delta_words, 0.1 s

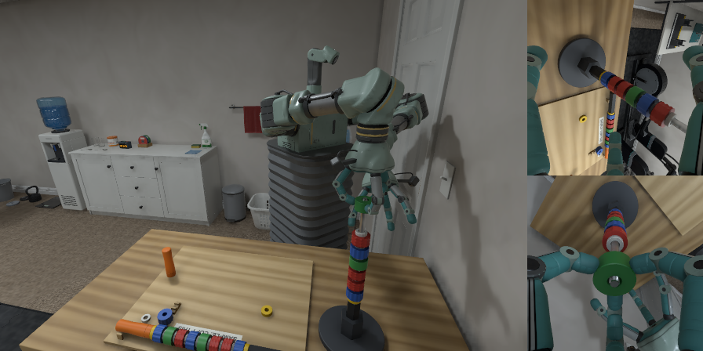R 212 277 521, 0 100 0, 0 0 100, 35, tips 0 -26 132, 22 12 132, -22 12 132. L 304 374 610, -7 78 -63, 42 -55 -72, 142, tips 0 82 147, 71 -41 147, -71 -41 147. Base. Camera 671, -1 35 94, 100 4 0

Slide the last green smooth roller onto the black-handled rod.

R down 26 away 1 close 14t500505497i490497496m509496495 L right 0 tipaway 0m500500500 B500500500
